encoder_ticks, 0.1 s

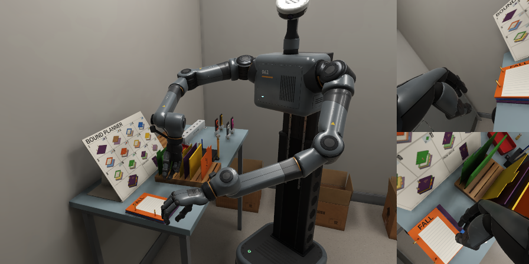R joints 68 53 -80 77 -100 66 5, 629 -161 107, 61 33 -72, -55 -48 -68, 15, tips 17 31 123, 25 62 125, 6 62 124, -13 40 66. L joints 38 26 -54 63 -10 -11 69, 734 39 78, 42 -28 -86, -81 32 -50, 26, tips 17 -26 124, 25 -68 125, 6 -68 125, -14 -68 121. Torso joints 757. Base. Camera 1095 661 639, -58 -74 -35, -77 63 -5
2823,2651,1138,2926,911,2801,2105,15,17,31,123,25,62,125,6,62,124,-13,40,66,2485,2339,1434,2760,1930,1918,2829,26,17,-26,124,25,-68,125,6,-68,125,-14,-68,121,757,0,0,2048

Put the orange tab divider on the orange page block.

2868,2669,1128,2959,911,2872,2033,12,17,33,123,25,59,125,6,60,124,-13,41,65,2485,2339,1434,2760,1931,1918,2829,25,17,-26,124,25,-68,125,6,-68,125,-15,-68,121,757,0,0,2048
